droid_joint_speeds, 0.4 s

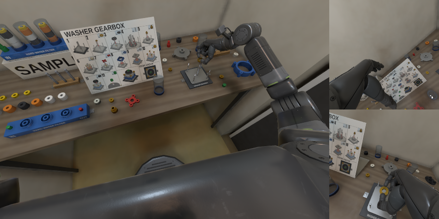R joints 43 49 -26 89 70 -69 20, 557 -303 138, -3 41 -91, 100 7 0, 12, tips 17 27 107, 18 63 108, 6 44 67, -10 42 60, -22 40 54. L joints 116 -1 -52 46 53 -106 37, 568 23 530, 0 0 -100, -100 0 0, 96, tips 15 12 123, 21 -106 124, 4 -106 125, -13 -107 122, -28 -104 102. Torso joints 311. Base. Head -12 59. Camera 73 -17 565, 48 -11 -87, -21 -98 0

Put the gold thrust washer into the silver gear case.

[-0.01, -0.01, 0.00, -0.08, -0.04, 0.05, -0.01, 0.91, 0.000, 0.000, 0.000, 0.000, 0.000, 0.000, 0.000, 0.000, 0.000, 0.000, 0.000, 0.000, 0.000, 0.000, 0.000, 0.00, 0.00, 0.00, 0.00, 0.00, 0.00, 0.00, 0.00, 0.000, 0.000, 0.000, 0.000, 0.000, 0.000, 0.000, 0.000, 0.000, 0.000, 0.000, 0.000, 0.000, 0.000, 0.000, 0.000, 0.000, 0.000, 0.000, 0.00, 0.00]
